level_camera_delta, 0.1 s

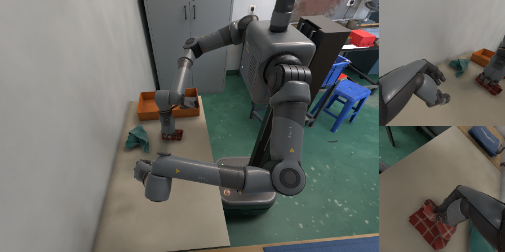R -125 733 674, -2 93 38, 7 38 -92, 0, tips 16 38 124, 24 49 125, 6 49 126, -13 47 121. L -175 638 408, 18 77 62, 96 -1 -27, 34, tips 16 -21 124, 26 -72 124, 6 -72 125, -15 -72 121. Base. Camera 780, -3 71 70, 100 4 0

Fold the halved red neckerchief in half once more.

R500498484500500500501t506536482i498478489m500487493r500501500 L500500500500500500499t500500500i500500500m500500500r500501499 B500500500
